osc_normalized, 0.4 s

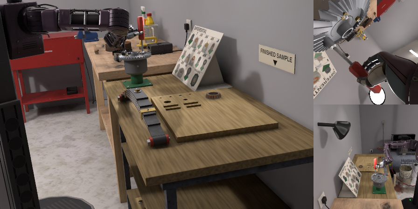R 607 -137 279, 94 -33 10, 33 94 0, 22, tips 15 21 105, 21 56 106, 4 56 106, -8 36 47, -18 35 42. Base. Camera -660 -1612 514, 64 70 -31, 72 -69 -7

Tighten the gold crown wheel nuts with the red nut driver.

[0.006, 0.008, 0.002, 0.004, 0.003, -0.290, 0.85, 0.032, 0.186, -0.181, -0.021, -0.111, -0.067, 0.000, -0.106, -0.072, 0.000, -0.004, 0.008, -0.001, 0.000, 0.007, 0.000, 0.000, 0.000]
